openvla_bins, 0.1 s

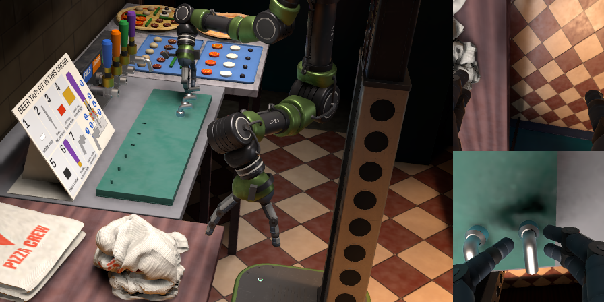R -131 -222 2291, 4 87 49, 14 -49 86, 33, tips 0 -25 145, 12 25 146, -12 25 146. L 37 182 1465, -18 92 35, 98 20 -4, 126, tips 0 75 145, 12 -74 147, -12 -74 147. Base. Camera 994, 6 -87 -50

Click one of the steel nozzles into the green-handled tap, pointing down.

128 132 130 128 128 128 70 128 128 128 128 128 128 128 128 127 128 128 128 128 128 128 255 128 128 128 128 128 128 128 128 128 128 128 128
